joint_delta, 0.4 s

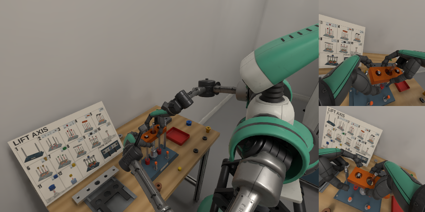R joints 86 15 -76 109 41 -95 103, 480 102 961, 6 31 -95, 98 -22 -1, 44, tips 15 17 124, 24 76 125, 6 77 125, -10 43 56, -22 42 51. L joints 36 72 -31 112 115 -40 20, 494 167 955, -16 -81 -57, -98 20 -1, 72, tips 15 -3 125, 23 -90 125, 6 -90 125, -10 -40 66, -21 -39 60. Torso joints 211. Base. Camera 160 678 1498, 39 -77 -51, -89 -46 1

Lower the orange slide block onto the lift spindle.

R501500501501501499500485t503529492i498486497m500486496r500499500l501499500 L506501500499495491498473t500486500i500515500m500515500r500500500l500500500 B500500500
